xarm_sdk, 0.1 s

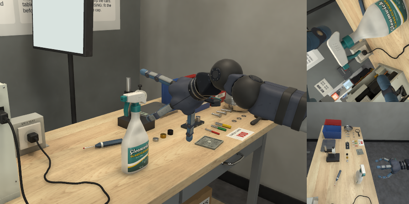R 367 -299 253, 59 -60 -54, 53 79 -30, 100, tips 0 -58 147, 115 0 129, 0 58 147, -115 0 129. Base. Camera 298 533 535, 11 -95 -31, -99 -13 2
arm.set_servo_cartesian([367.4, -299.0, 253.3, -150.9, 52.0, 169.9])
arm.set_gripper_position(565)
arm.move_thumb(0.0, -57.9, 146.7)
arm.move_index(114.8, 0.0, 128.9)
arm.move_middle(0.0, 57.8, 146.7)
arm.move_ring(-114.8, 0.0, 128.9)
base.move(0.0, 0.0, 0.0)

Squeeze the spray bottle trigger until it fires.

arm.set_servo_cartesian([367.8, -299.2, 253.5, -150.9, 52.1, 169.9])
arm.set_gripper_position(570)
arm.move_thumb(0.0, -58.2, 146.9)
arm.move_index(114.7, 0.0, 129.0)
arm.move_middle(0.0, 58.1, 146.7)
arm.move_ring(-114.7, 0.0, 129.0)
base.move(0.6, -0.3, -0.1)
